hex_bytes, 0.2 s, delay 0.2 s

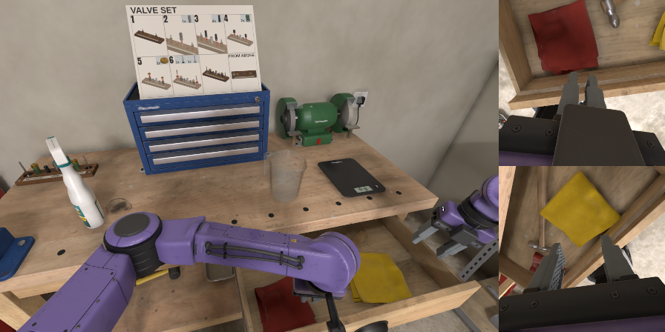R 452 495 363, -23 96 15, 81 27 -51, 51. L 137 549 267, 2 98 21, 100 0 -9, 13. Base. Head 10 35. Camera 1436, 0 57 82, 100 0 0

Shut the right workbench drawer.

80080080080080080075072A88F7EB7E38A582DDC9800800800800800
